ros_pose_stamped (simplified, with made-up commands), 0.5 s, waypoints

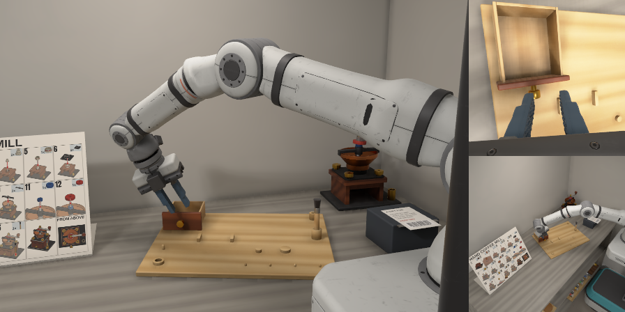R 665 335 89, 8 -45 -89, -31 -86 41, 30. Base. Camera -391 449 488, 94 -23 -26, -25 -97 -3
pose: {position: {x: 0.6646, y: 0.3353, z: 0.0892}, orientation: {x: 0.962, y: -0.141, z: 0.076, w: 0.222}}
gripper: {position: 0.0298}
base: {forward: 0.0000, left: 0.0000, turn_left: 0.000}

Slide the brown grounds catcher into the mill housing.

pose: {position: {x: 0.6648, y: 0.3357, z: 0.0729}, orientation: {x: 0.965, y: -0.137, z: 0.081, w: 0.210}}
base: {forward: 0.0006, left: -0.0001, turn_left: 0.001}
